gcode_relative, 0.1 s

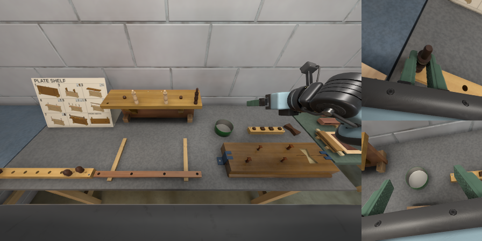R 504 -316 1112, 74 8 -67, 10 -99 0, 103. L 341 804 898, 78 15 -61, 19 -98 0, 17. Base. Head 0 47. Camera 143 0 1399, 68 0 -73, 0 -100 0

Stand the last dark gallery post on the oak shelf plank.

T1 G91 G1 X-7.0 Y19.2 Z-8.0 A0.0 B-0.5 C3.5 S63.1
T2 G91 G1 X0.6 Y-1.6 Z18.7 A0.0 B0.0 C0.0 S7.3
